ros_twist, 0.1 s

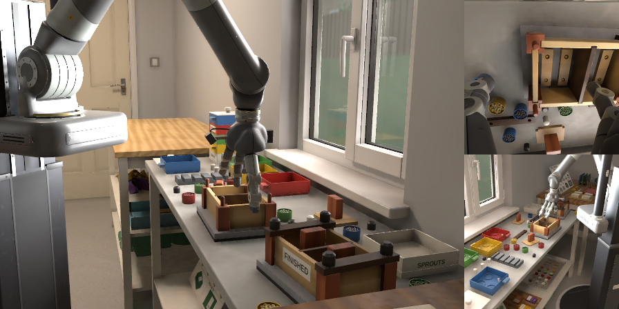R 472 212 878, -6 8 -100, -65 76 10, 144, tips 0 -85 177, 30 124 157, 0 82 179, -30 124 157. Base. Camera 957 -800 1176, -45 87 -18, 89 46 0

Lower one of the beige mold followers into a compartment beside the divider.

twist: {linear: {x: -0.124, y: 0.133, z: 0.020}, angular: {x: 0.00, y: 0.01, z: -0.16}}
gripper: {position: 0.127}
thumb: {thumb_x: 0.000, thumb_y: 0.029, thumb_z: 0.002}
index: {index_x: 0.000, index_y: 0.000, index_z: 0.000}
middle: {middle_x: 0.000, middle_y: -0.065, middle_z: -0.001}
ring: {ring_x: 0.000, ring_y: 0.000, ring_z: 0.000}
cmd_vel: {linear: {x: 0.000, y: 0.000}, angular: {z: 0.00}}
